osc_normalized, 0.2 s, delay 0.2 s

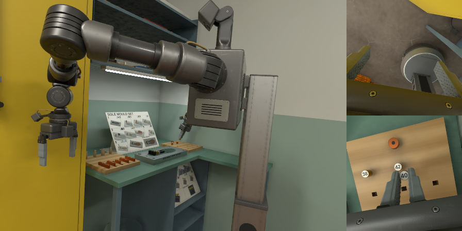R 432 -777 82, 39 -12 -91, -28 -96 1, 14. L 519 362 170, 0 0 -100, 0 -100 0, 110. Base. Camera -79 934 409, 32 -94 -9, -94 -33 8

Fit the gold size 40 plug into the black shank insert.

[0.004, 0.266, 0.003, 0.000, 0.000, 0.000, 1.00, 0.000, 0.000, 0.000, 0.000, 0.000, 0.000, -1.00, 0.000, 0.000, 0.000]
